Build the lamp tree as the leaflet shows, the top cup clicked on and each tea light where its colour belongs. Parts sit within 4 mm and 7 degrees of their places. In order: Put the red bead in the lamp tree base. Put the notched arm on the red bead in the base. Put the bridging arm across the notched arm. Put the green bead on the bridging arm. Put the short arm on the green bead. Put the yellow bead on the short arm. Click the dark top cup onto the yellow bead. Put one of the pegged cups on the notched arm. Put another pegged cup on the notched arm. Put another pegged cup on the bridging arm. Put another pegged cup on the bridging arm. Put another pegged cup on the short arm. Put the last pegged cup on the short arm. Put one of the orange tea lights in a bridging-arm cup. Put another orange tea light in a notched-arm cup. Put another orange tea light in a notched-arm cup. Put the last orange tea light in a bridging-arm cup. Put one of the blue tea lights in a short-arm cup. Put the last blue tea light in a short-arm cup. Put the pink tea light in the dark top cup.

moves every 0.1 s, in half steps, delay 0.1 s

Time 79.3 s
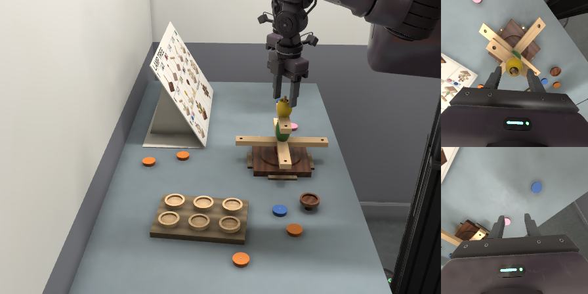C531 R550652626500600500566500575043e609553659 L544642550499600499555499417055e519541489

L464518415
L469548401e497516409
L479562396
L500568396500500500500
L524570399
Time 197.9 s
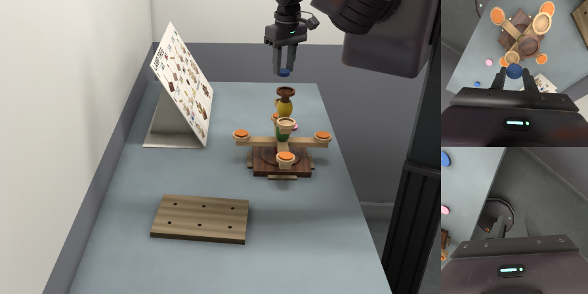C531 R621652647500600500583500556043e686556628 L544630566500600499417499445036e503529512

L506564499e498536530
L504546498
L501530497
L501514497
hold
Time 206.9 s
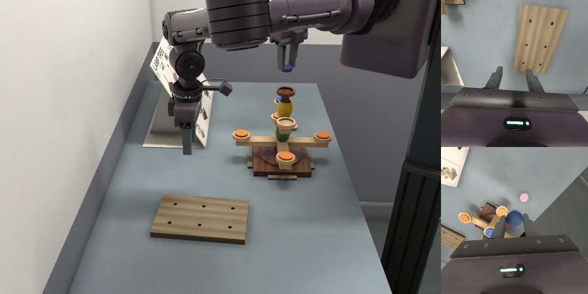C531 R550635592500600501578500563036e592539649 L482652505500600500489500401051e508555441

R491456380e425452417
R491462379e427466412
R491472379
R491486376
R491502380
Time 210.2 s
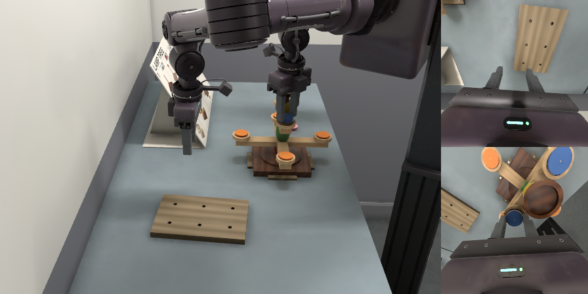C531 R544647536500600500578500563036e553543600 L482652505500600500489501401051e508554441

R503508501
R503506501
R503506501500500500515
hold
hold
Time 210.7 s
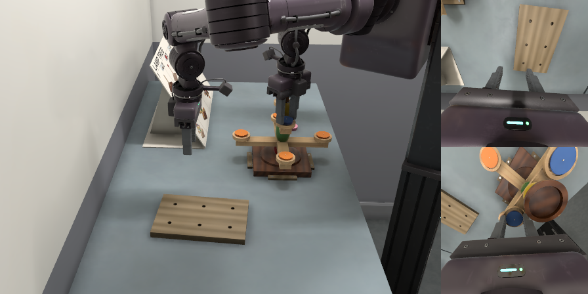C531 R544650536500600500578500563036e553544600 L482652505500600500489501401051e508554441

hold
hold
hold
R506478503
R516460510501500502507
R545454526501496502500
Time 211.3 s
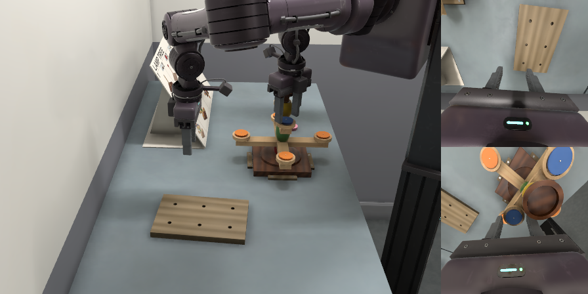C531 R544647536500600500578500563051e553544600 L482652504500600501489501401051e508554441

R575460544500490500500
R588476565499488498500
R585494580500486500500
R565512594500486500500
R541528605501486497500
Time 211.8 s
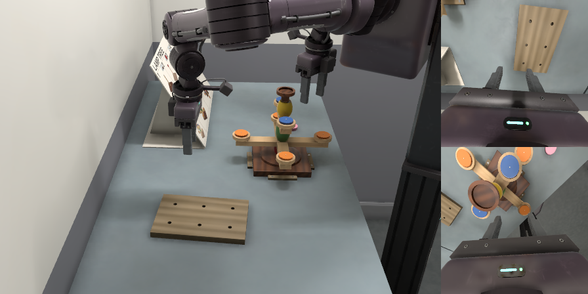C531 R564640552499600500571501570058e560538615 L482651505500600501489501401051e508554441

R518542608501488497500e559510596
R502548607500490500500e566514587
R489552605500492500500e568516577
R480558603500492500500e569538572
R474566597500492500500e565556563
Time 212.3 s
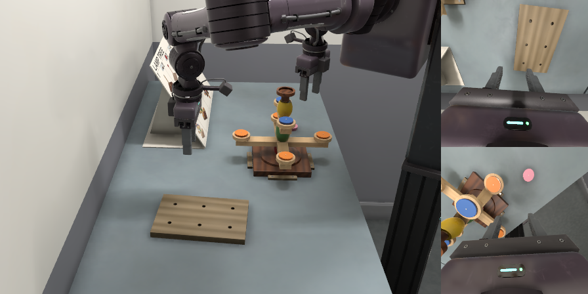C531 R565653581500600500564500577058e577542639 L482652505500600501489501401051e508554441

R477574589501492502500e562576553
R481580571501494502500e551588541
R488582551502496499500e532578522 Le497498506
R493574531e516566510
R497562515501498502500e510554502
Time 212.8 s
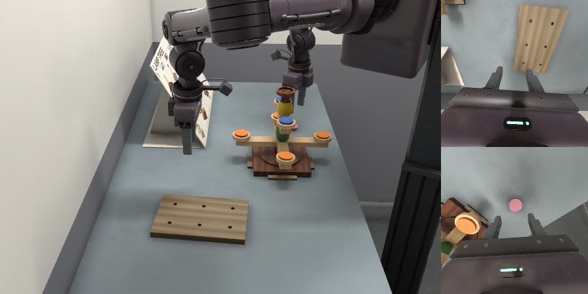C531 R560675601501600500560499580058e592561652 L482651505500600500489500401051e508554441

R498546505e502534499
R501530502
R502514499
hold
hold
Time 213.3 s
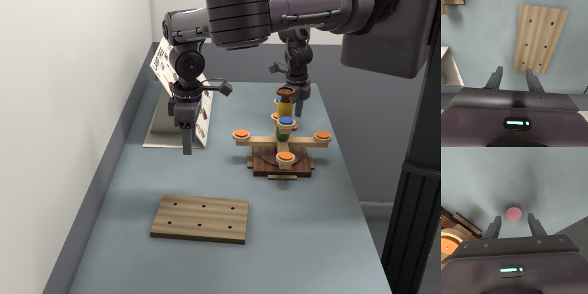C531 R560684602500600500559500580058e593570652 L482652505500600500489501401051e508554441

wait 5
R502500499
hold
hold
hold
R502512499
R502526499
R502528499
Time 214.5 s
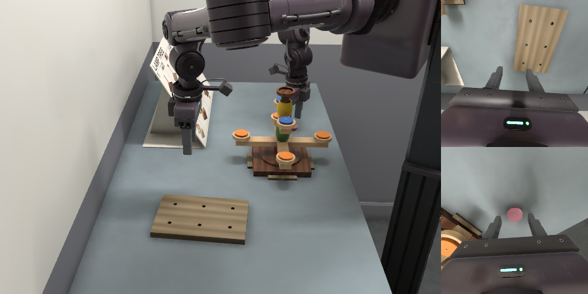C531 R560686601500600500559500580058e592571651 L482652505500600500489501401051e508554441

R501522502500500500475e504522498
R501512502
hold
hold
hold
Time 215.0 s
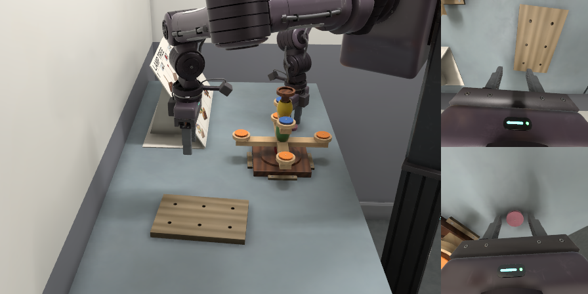C531 R559690602500600500559500580052e592575651 L482652505500600500489500401051e508554441

hold
R503496501
R502478499
R502454495500500500496
R498424483
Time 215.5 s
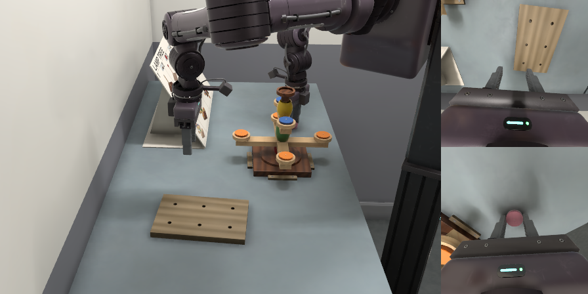C531 R559687601500600500559500580036e593574651 L482652505500600500489500401051e508554441

R494402471
R490392460500500500500
R489390454e469444489
R487390450e462438479 Le497498504
R486392444e454422468
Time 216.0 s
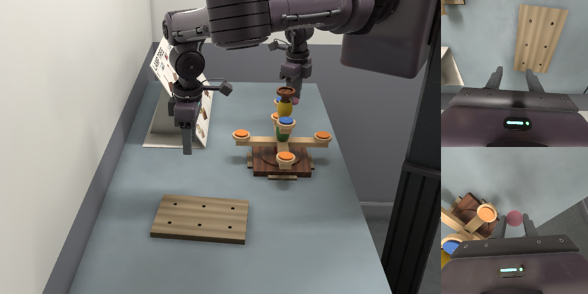C531 R556659592500600500559500580036e590561651 L482652505500600500489500401051e508554441

R486396439e453410457 Le496502505
R484398434e456400446
R482408423e460402437
R481420415e459424431
R479442412e454458429
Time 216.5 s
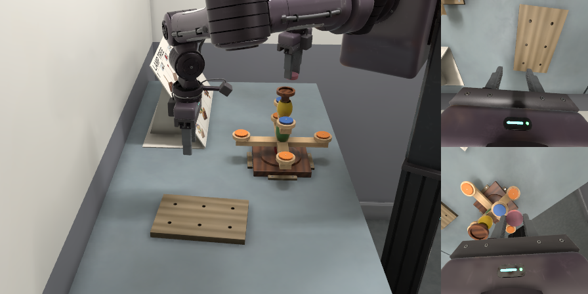C531 R551632573500600501559500580036e578537638 L482652504500600500489500401051e508554441

R477462413
R480486423
R485504438
R491514462
R497516481
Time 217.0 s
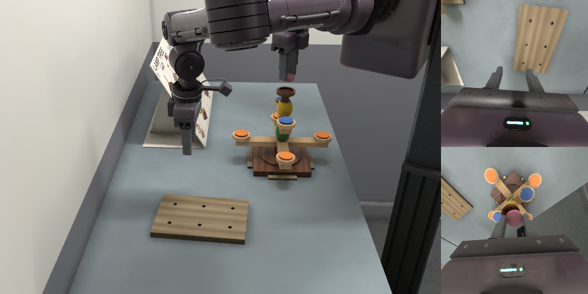C531 R545627553501600500559499580036e565531620 L482652504500600500489501401051e508554441

R502512495
hold
hold
hold
hold
hold
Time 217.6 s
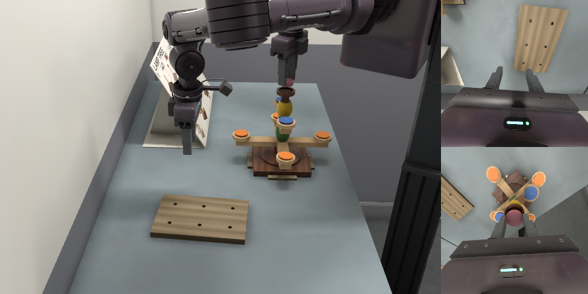C531 R544629551500600500559500580036e563533618 L482652505500600500489501401051e508554441

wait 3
R503508501501500502500
R503518501
R503518501501498502500
R503510501
R503508501
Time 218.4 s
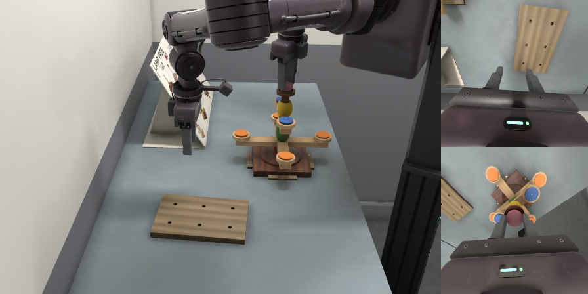C531 R544632551500600501559500581036e562535617 L482652505500600500489501401051e508554441

R503508501
R503506501
R503506501500502500515
hold
hold
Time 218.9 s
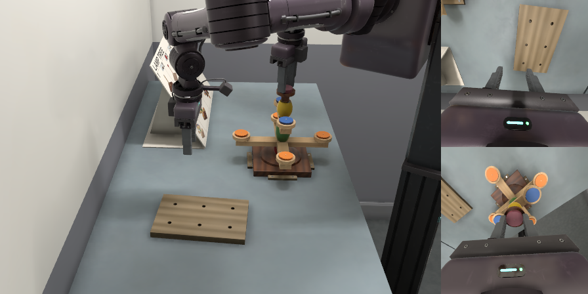C531 R544634551499600501559500581036e561536616 L482652505500600500489501401051e508554441

hold
hold
hold
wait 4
R505500502
hold
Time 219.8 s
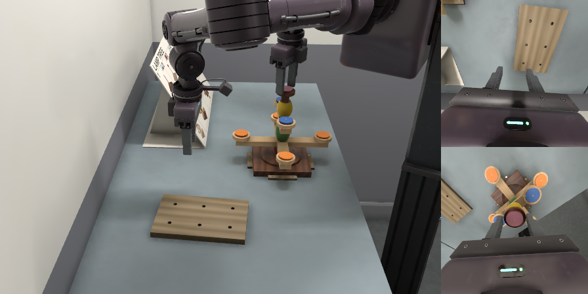C531 R544634551499600501559500580051e561536616 L482652505500600500489501401051e508554441

hold
hold
R504478503
R506460511
R510458545500504500500
R514468578498510501500e556476568
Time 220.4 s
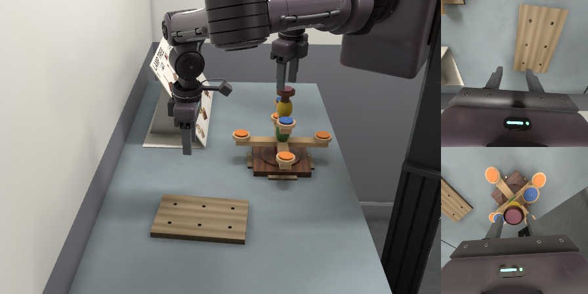C531 R545630552499600501559500580051e563534618 L482652504500600501489501401051e508554441

R518492603498514501500e566492583
R521514613500514500500
R521530613500514500500
R518538608500514500500
R517540606502514499500
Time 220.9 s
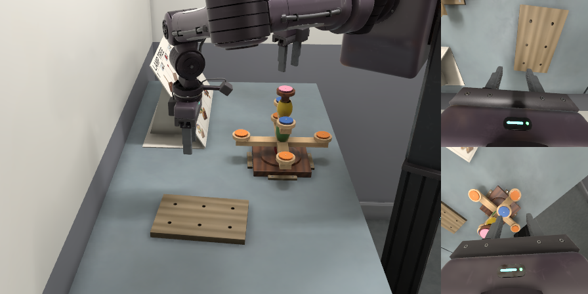C531 R549630579499600500568501573051e582534640 L482651505500600500489500401051e508554441

R518542608502514499500e574526551
R521544609500514500500e577528543
R520544607500514500500e577528539
R518540599500514500500e564528527
R515538589500512500500e553522520
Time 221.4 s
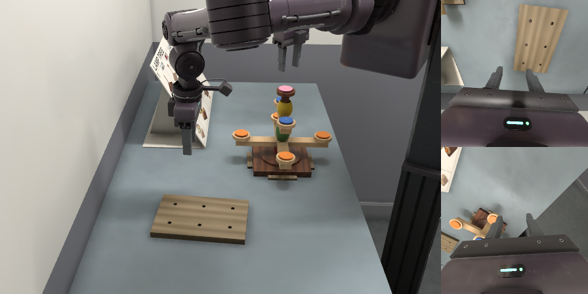C531 R554642608500600500578500563051e603542654 L482652505500600501489501401051e508555441

R512532575500510500500e544520515
R510526558503508501500e533526512
R508518541e523526509
R506514524500502500500e512520505
R504506512500502500500e504510503
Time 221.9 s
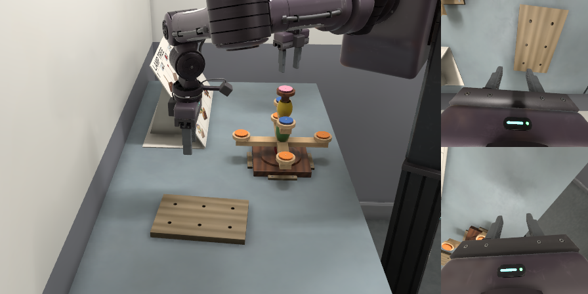C531 R557651627500600500583500556051e616548658 L482652505500600500489500401051e508555441

hold
hold
hold
hold
hold
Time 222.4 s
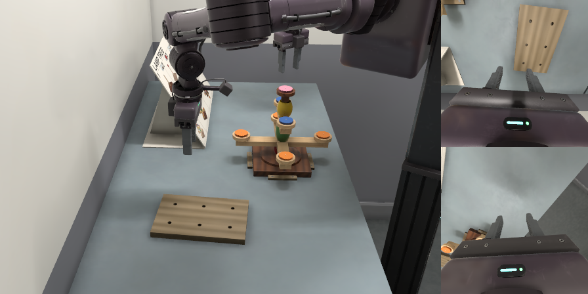C531 R557651629500600500583500556051e616550658 L482652505500600500489500401051e508554441

R501498497
hold
hold
R502500499
hold
hold
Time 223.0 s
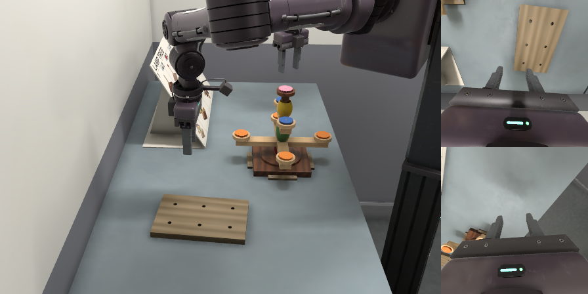C531 R557651628500600500583500556051e616550658 L482652505500600500489500401051e508554441

hold
hold
hold
hold
hold
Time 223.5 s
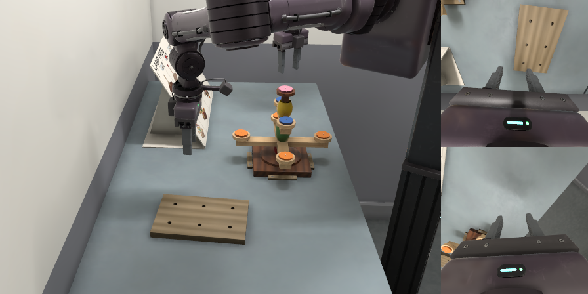C531 R557651628500600500583500556051e616550658 L482652505500600500489500401051e508554441

done
